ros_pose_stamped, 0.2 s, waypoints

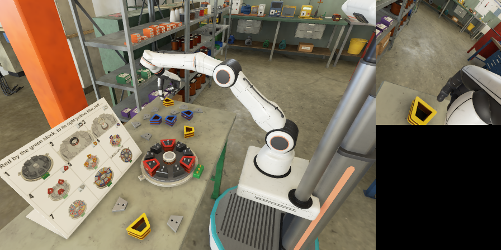R 724 -214 75, 1 1 -100, -32 -95 -1, 46, tips 22 20 177, 22 113 178, 9 62 105, -14 57 94, -30 56 85. Base. Camera 166 790 660, 32 -75 -58, -92 -39 0
pose: {position: {x: 0.7241, y: -0.2139, z: 0.0748}, orientation: {x: -0.987, y: 0.162, z: -0.003, w: 0.006}}
gripper: {position: 0.0464}
thumb: {thumb_x: 0.0217, thumb_y: 0.0199, thumb_z: 0.1767}
index: {index_x: 0.0216, index_y: 0.1131, index_z: 0.1783}
middle: {middle_x: 0.0087, middle_y: 0.0620, middle_z: 0.1051}
ring: {ring_x: -0.0139, ring_y: 0.0574, ring_z: 0.0938}
little: {little_x: -0.0305, little_y: 0.0557, little_z: 0.0848}
base: {forward: 0.0000, left: 0.0000, turn_left: 0.000}

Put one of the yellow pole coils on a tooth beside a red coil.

pose: {position: {x: 0.7302, y: -0.2296, z: 0.0627}, orientation: {x: -0.980, y: 0.201, z: 0.000, w: 0.003}}
gripper: {position: 0.0462}
thumb: {thumb_x: 0.0217, thumb_y: 0.0200, thumb_z: 0.1767}
middle: {middle_x: 0.0092, middle_y: 0.0615, middle_z: 0.1047}
ring: {ring_x: -0.0140, ring_y: 0.0575, ring_z: 0.0930}
little: {little_x: -0.0298, little_y: 0.0554, little_z: 0.0840}
